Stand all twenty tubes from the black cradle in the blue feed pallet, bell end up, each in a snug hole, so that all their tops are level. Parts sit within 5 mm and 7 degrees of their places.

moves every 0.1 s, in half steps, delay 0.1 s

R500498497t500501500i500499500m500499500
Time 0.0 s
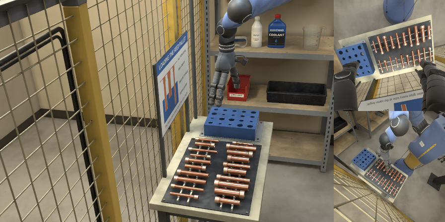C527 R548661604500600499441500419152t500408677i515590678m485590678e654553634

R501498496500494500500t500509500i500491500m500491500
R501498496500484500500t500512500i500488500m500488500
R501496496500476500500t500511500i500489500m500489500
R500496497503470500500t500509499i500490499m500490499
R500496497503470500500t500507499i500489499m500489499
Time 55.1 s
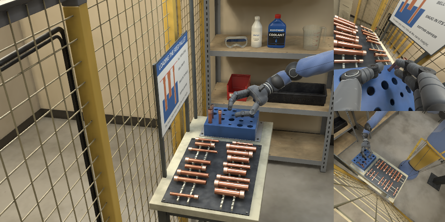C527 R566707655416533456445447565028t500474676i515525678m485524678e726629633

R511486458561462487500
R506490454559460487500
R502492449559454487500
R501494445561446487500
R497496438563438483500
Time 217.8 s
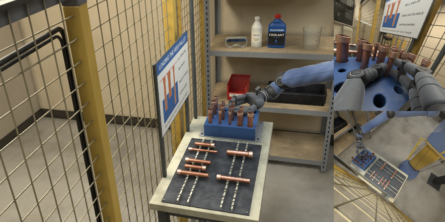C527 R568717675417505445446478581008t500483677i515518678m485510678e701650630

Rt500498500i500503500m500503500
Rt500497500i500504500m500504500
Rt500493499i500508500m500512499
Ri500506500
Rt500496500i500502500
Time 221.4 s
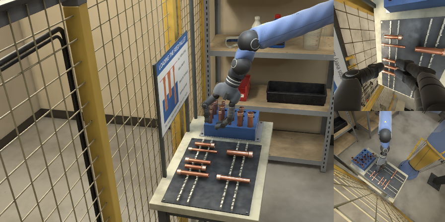C527 R533694604459591499589540476027t500475677i515524678m485524678e667592642

R447520424540430472500
R448522425537430472500
R450524427533430470500
R451526431528432469500
R451528434527434467500
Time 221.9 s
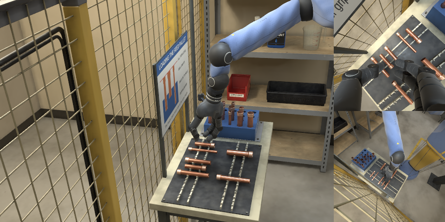C527 R520700585478597513587513548027t500475677i515524678m485524678e626585629

R451530437524434467500
R448534437521434467500
R452538444519440467500e379488394
R455542454514448468500e384474384
R462540473511460474500e407480398
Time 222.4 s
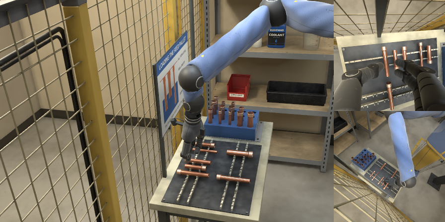C527 R507710570496597525543479588027t500475677i515524678m485524678e591582604

R472538493508474485500e445504437
R487538506503488494500e474526472
R495532515e490528492
R498520510500498500500
R499508501
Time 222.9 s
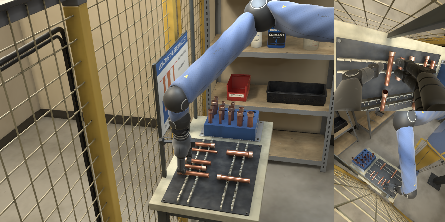C527 R501721568503595530520470593027t500475677i515524678m485524678e578581589

hold
hold
hold
hold
R501498499
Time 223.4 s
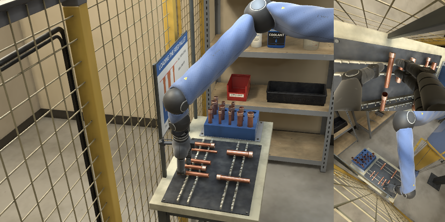C527 R501722569503595530519470593027t500475677i515524678m485524678e577582589

R501498501
hold
R501498499
hold
hold
R500508503501502501500
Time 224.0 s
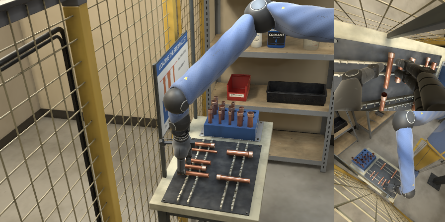C527 R501722569503595530519470593027t500475677i515524678m485524678e578582589

R498520510
R498528513
R495528513
R497526511
R498520510
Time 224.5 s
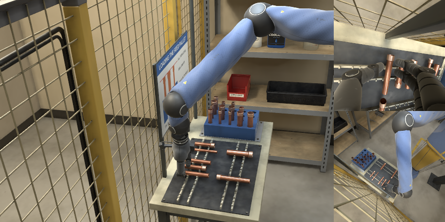C527 R500728572503595530520470593027t500475677i515524678m485524678e577586589

R498514507
R498510504
hold
hold
hold
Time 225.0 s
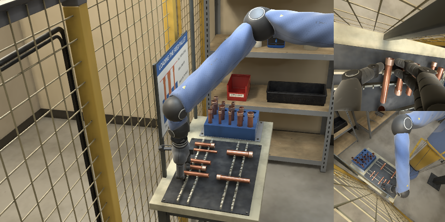C527 R499733574503595530520470593027t500475677i515524678m485524678e577589589

hold
hold
hold
R499496496
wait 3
R501498499t500505500i500496500m500496500
hold
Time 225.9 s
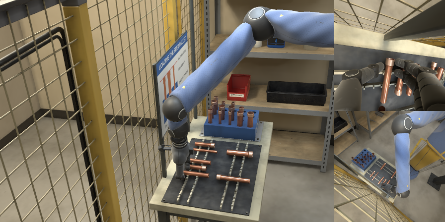C527 R499732574502595530520470593027t500475677i515524678m485524678e577589589

R501498499t500505500i500496500m500496500
Rt500501500i500496500m500496500
Ri500501500m500496500
Ri500501500m500496500
Rm500496500
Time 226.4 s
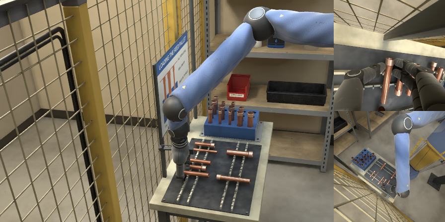C527 R499732574502595530520470593019t500478677i515522678m485518678e577589589

Rm500496500
Rt500505498i500496499m500498499
Rt500513495i500490497m500492497
Rt500520491i500485494m500487494
Rt500521491i500484494m500485493
